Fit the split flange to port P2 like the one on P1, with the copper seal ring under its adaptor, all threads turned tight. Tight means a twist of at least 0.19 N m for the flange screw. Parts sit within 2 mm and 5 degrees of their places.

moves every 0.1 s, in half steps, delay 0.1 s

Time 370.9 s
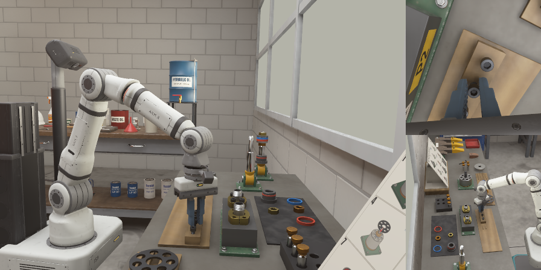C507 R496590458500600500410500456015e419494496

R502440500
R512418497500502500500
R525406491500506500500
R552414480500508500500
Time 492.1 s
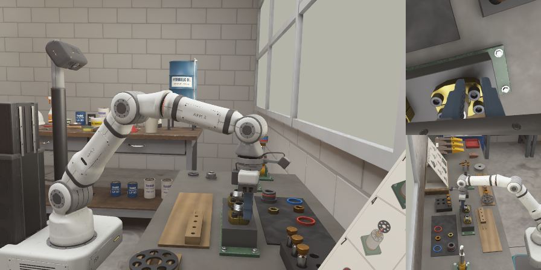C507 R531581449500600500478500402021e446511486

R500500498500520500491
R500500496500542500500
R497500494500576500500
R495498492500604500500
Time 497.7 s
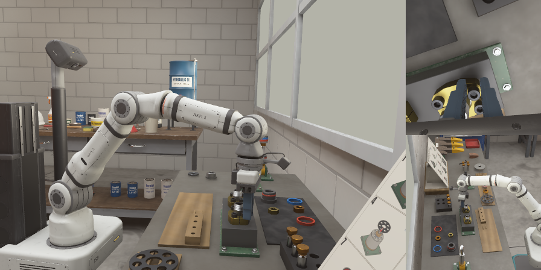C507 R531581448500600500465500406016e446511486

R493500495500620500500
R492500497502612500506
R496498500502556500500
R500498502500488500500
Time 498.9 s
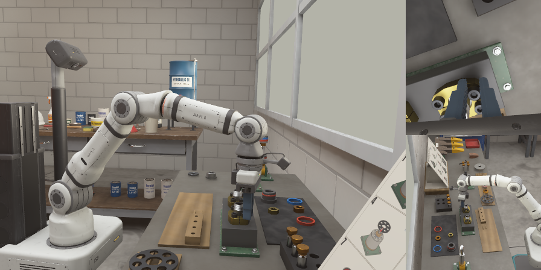C507 R531581448500600500465500406015e446511486

R493498495500620500500
R494498497500612500505
R496498498500556500500
R500498502500488500500
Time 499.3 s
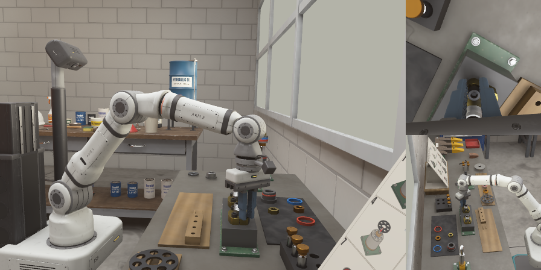C507 R529581447500600500409500458018e445511486

R504500504500430500500
R507500505500394500500
R505500506500380500500
R503500506500390500491
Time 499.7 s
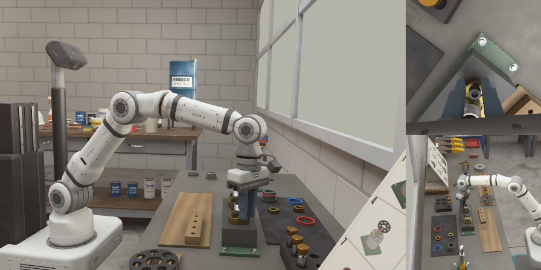C507 R530581448500600500431500428020e446511486

R502500504500446500500
R500500500500512500500
R498500496500570500500
R495500494500604500500
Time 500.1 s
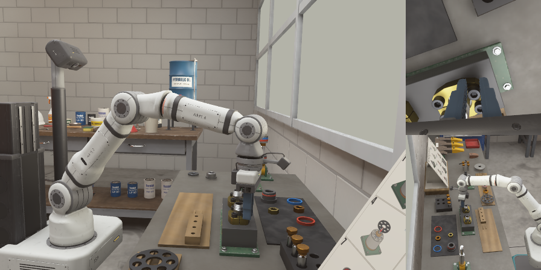C507 R531581448500600500465500406016e446511486

R493500495500620500495
R494500497500612500510
R496500498500554500505
R502498502500488500500
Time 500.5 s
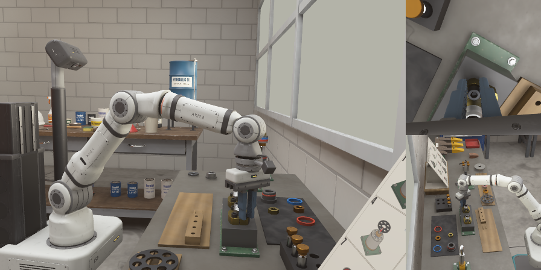C507 R529581447500600500409500459016e445511486

R504498504500430500500
R505500506500396500500
R505500506500380500500
R505498506500388500491
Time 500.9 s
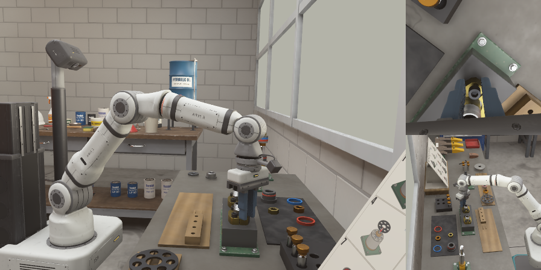C507 R530581448500600500431500428021e446511486

R502500504500446500500
R500500500500512500500
R498500496500570500500
R495500494500604500496
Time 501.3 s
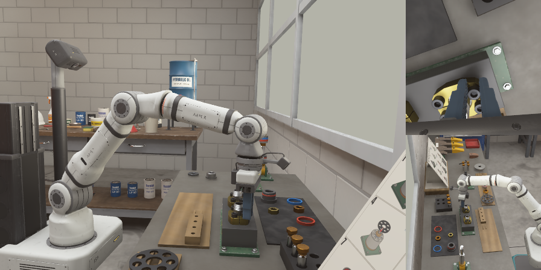C507 R530581448500600500465500406015e446511486

R493500495500620500500
R494500497500612500510
R498500498500554500506
R502500502500488500500
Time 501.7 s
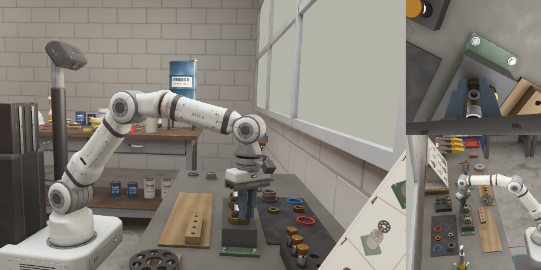C507 R529581447500600500409500459015e445511486

R504500504500430500500
R504498504500396500500
R505498506500380500500
R505500508500386500500
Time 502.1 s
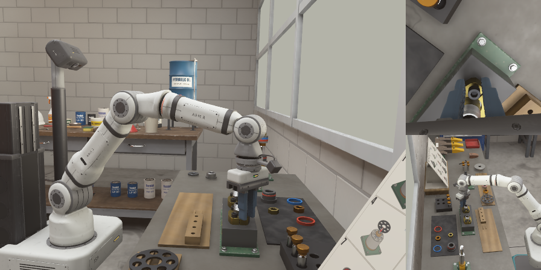C507 R530581448500600500431500428021e446511486

R503500506500426500500
hold
hold
hold
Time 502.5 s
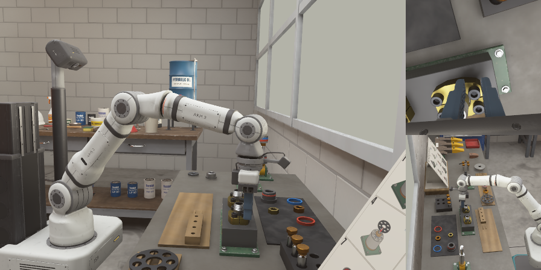C507 R531581449500600500478500402021e446511486

R498500498500518500491
R498500496500542500500
R495500494500576500500
R495500492500604500500
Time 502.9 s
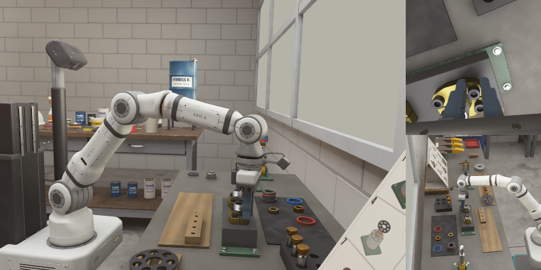C507 R530581448500600500465500406016e446511486

R493500495500618500500
R493498495500612500505
R496498498500556500500
R500498500500490500500
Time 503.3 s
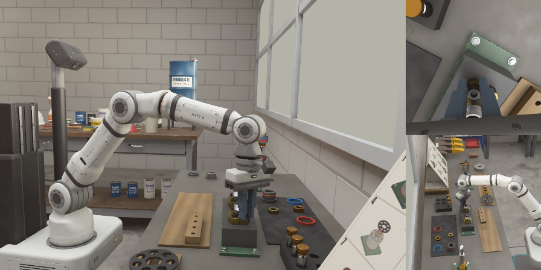C507 R529581447500600500409500458015e445511486

R504500502500432500500
R507500505500396500500
R505500508498382500500
R503500508498390500491
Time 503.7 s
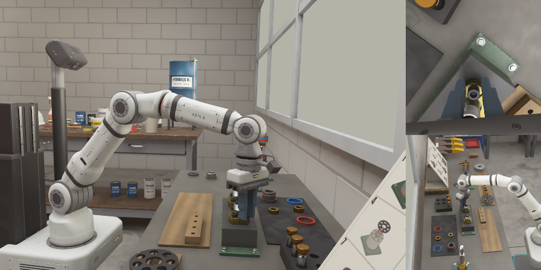C507 R530581448500600500430500429020e446511486

R502500504500444500500
R500500498500508500500
R497500494500568500500
R497500492500604500500
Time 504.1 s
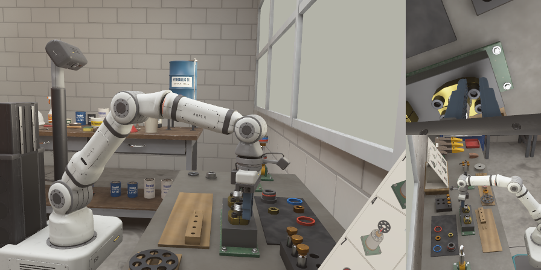C507 R530581448500600500465500406015e446511486

R495500492500620500496
R493498495500612500510
R498498496500558500506
R500498498500492498500
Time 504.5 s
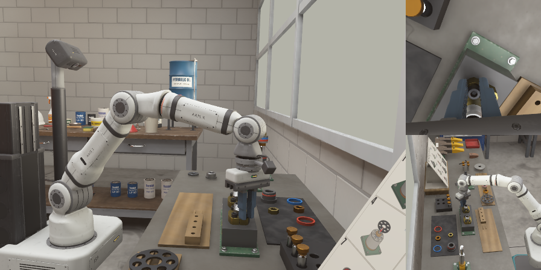C507 R529581447499600500409499458015e445511486

R504498502500432498500
R505500506500396500500
R507500507500380500500
R505500506500388500491
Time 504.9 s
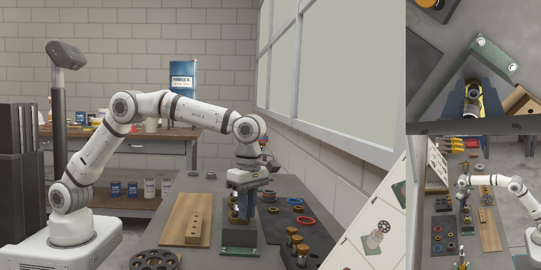C507 R530581448500600500430500429021e446511486

R500500504498444500500
R498500498498510500500
R496500496500568500500
R493500495502604500495
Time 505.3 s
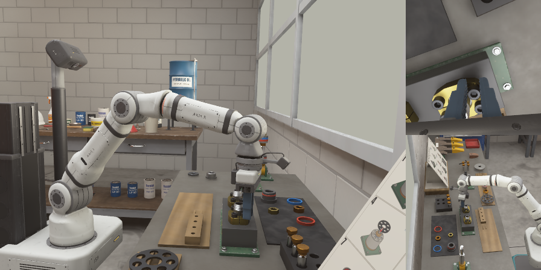C507 R531581448500600500465500406016e446511486

R493500495502620500500
R491500495502612502510
R496500498500558502505
R500500500500492500500
